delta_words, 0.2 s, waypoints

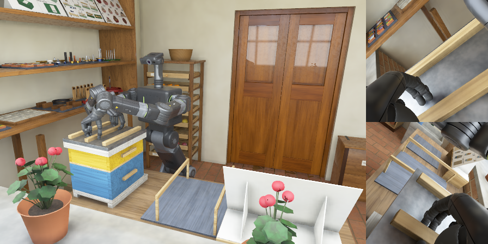R -368 439 1420, 1 100 1, 90 -1 -43, 19, tips 16 33 122, 23 67 123, 6 67 123, -10 40 64, -21 39 57. L -445 437 1260, 1 100 1, 90 0 -44, 45, tips 16 -18 124, 24 -78 125, 7 -77 125, -10 -40 66, -21 -39 59. Base. Camera 785, 0 27 96, 100 -1 0

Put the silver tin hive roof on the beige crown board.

R right 2 near 1 tipaway 0 open 28t499480503i501509502m500511503r500500502l500500503 L right 2 down 4 near 2 tipaway 0 close 20t501479496i499510499m499509498r500500500l500499499 B500500501
